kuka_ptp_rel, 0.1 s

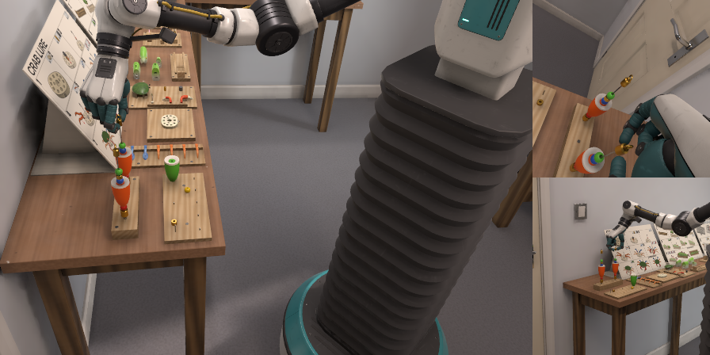R joints 45 34 58 54 -85 -53, 569 -458 182, -1 -1 -100, 79 61 -1, 7, tips 18 30 106, 19 60 108, 7 44 64, -10 42 57, -22 41 52. Torso joints 449. Base. Camera 949 247 691, -61 -49 -62, -69 72 10

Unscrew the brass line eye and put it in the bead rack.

PTP_REL {A1 -3.30, A2 -0.24, A3 5.10, A4 -4.34, A5 2.63, A6 10.18}
GRIP(11.0)
SET_middle({middle_x 0.0, middle_y 0.3, middle_z 1.3})
SET_ring({ring_x 0.0, ring_y -1.0, ring_z 2.1})
